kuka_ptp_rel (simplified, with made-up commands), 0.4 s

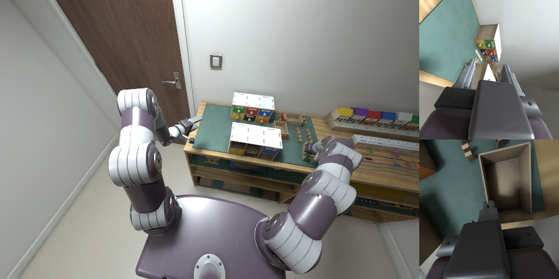R joints 33 70 17 44 15 33 -35, 586 -498 58, 33 -6 -94, -17 -99 0, 2. L joints 20 25 37 106 -53 -65 84, 540 194 243, 83 -46 -31, 14 -37 92, 60. Torso joints 793. Base. Camera 15 14 829, 58 12 -81, 20 -98 0

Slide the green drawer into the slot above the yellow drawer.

R: PTP_REL {A1 -2.03, A2 -9.46, A3 4.00, A4 9.27, A5 -4.72, A6 -1.42, A7 6.45}
R: GRIP(0.1)
L: PTP_REL {A1 0.08, A2 -0.05, A3 0.03, A4 0.06, A5 -0.06, A6 -0.07, A7 -0.03}
